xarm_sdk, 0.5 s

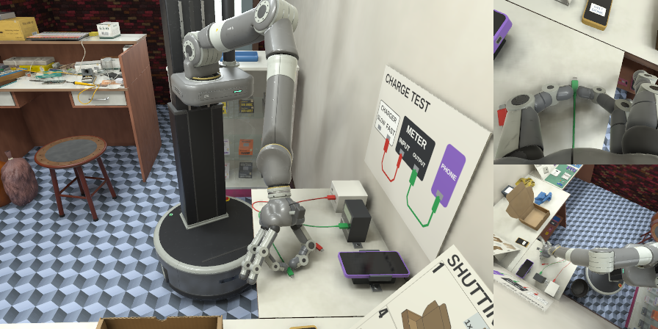R 808 -64 9, 61 -17 -77, -13 -98 12, 5, tips 0 -16 157, 30 107 170, 0 12 161, -30 107 170. Base. Camera 1256 -398 644, -77 37 -52, 44 90 0
arm.set_servo_cartesian([807.6, -63.9, 8.7, 171.2, -38.6, -2.0])
arm.set_gripper_position(27)
arm.move_thumb(0.0, -16.4, 157.5)
arm.move_index(30.3, 107.1, 170.1)
arm.move_middle(0.0, 11.7, 160.7)
arm.move_ring(-30.3, 107.4, 169.8)
base.move(0.0, 0.0, 0.0)

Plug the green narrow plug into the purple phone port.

arm.set_servo_cartesian([812.3, -58.7, 39.8, 172.2, -38.2, 5.3])
arm.set_gripper_position(0)
arm.move_thumb(0.0, -8.5, 153.1)
arm.move_index(30.3, 93.9, 177.0)
arm.move_middle(0.0, -1.6, 152.6)
arm.move_ring(-30.3, 95.3, 176.1)
